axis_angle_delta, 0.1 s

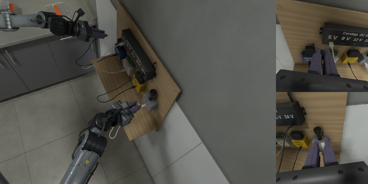R 573 -241 297, 88 23 -42, 26 -97 1, 16. L 580 172 346, 90 -13 -41, -15 -99 0, 11. Base. Camera 341 -545 1055, 31 41 -86, 89 -45 10

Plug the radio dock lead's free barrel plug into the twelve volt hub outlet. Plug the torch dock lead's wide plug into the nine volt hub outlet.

right position: 0.0 0.0 0.0; rotation: 0.39 0.02 0.92 0.1; gripper: 0.0
left position: 0.4 -5.1 1.2; rotation: -0.06 0.06 1.00 3.3; gripper: 0.0
base: 0.0 0.0 0.0
